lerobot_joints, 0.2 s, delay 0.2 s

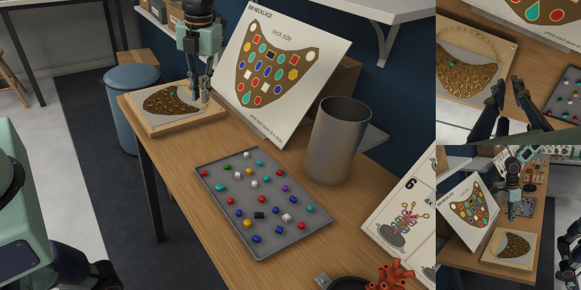R joints -29 40 -7 95 7 45 -12, 516 216 104, 1 1 -100, 52 -86 0, 17. Torso joints 400. Base. Camera 163 -380 489, 44 64 -63, 83 -56 2
{"j1.pos": -29.0, "j2.pos": 40.4, "j3.pos": -6.9, "j4.pos": 94.9, "j5.pos": 6.7, "j6.pos": 44.6, "j7.pos": -12.2, "grip.pos": 13, "t1.pos": 399.9, "forward.pos": 0.0, "left.pos": 0.0, "turn_left.pos": 0.0}

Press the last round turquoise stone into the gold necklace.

{"j1.pos": -21.2, "j2.pos": 37.0, "j3.pos": -9.9, "j4.pos": 100.1, "j5.pos": 8.7, "j6.pos": 43.5, "j7.pos": -20.5, "grip.pos": 13, "t1.pos": 399.1, "forward.pos": 0.1, "left.pos": 0.1, "turn_left.pos": 0.0}
